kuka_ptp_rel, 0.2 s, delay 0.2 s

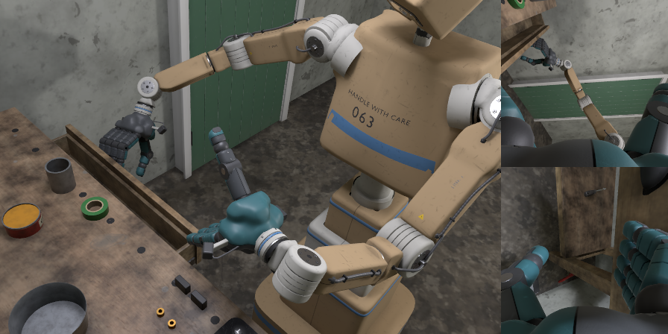R joints -8 63 61 118 -49 -61, 439 -666 -12, 64 27 -72, 75 -1 66, 112, tips 0 -72 180, 43 66 184, 14 66 184, -14 66 184, -43 66 184. L joints 47 0 75 92 -85 113, 562 -137 351, -16 -99 -1, -7 0 100, 156, tips 0 119 166, 43 -129 161, 14 -129 161, -14 -129 161, -43 -129 161. Torso joints 451. Camera 1010 330 961, -59 -48 -65, -68 73 7

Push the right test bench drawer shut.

R: PTP_REL {A1 4.09, A2 -2.68, A3 -0.96, A4 -6.74, A5 3.11, A6 3.52}
R: GRIP(114.9)
L: PTP_REL {A1 -0.05, A2 -0.02, A3 0.13, A4 -0.04, A5 -0.01, A6 0.06}
